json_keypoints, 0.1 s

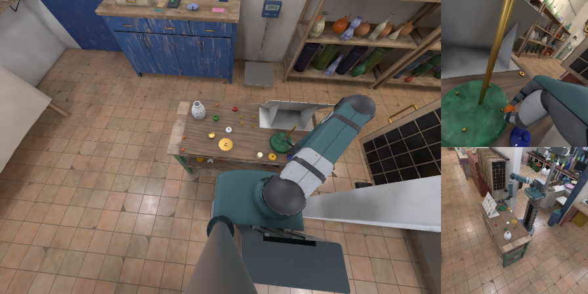R 444 -272 84, 22 14 -97, 53 -85 0, 7, tips 15 31 124, 15 62 125, 7 44 63. Base. Head 5 67. Camera -2 178 1014, 40 4 -92, 9 -100 0
{"arm": {"points": [417.2, -288.9, 200.3, 436.4, -260.7, 84.5, 450.7, -283.3, 84.4], "thumb": [15.3, 31.1, 124.3], "index": [15.3, 61.5, 125.3], "middle": [6.5, 44.1, 62.8]}, "base": [0.0, 0.0, 0.000], "head": [0.090, 1.162]}

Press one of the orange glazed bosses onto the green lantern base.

{"arm": {"points": [425.9, -287.4, 197.6, 446.5, -261.7, 81.8, 457.4, -278.4, 81.7], "thumb": [17.2, 49.6, 118.0], "index": [18.3, 43.6, 118.7], "middle": [6.4, 44.2, 62.7]}}
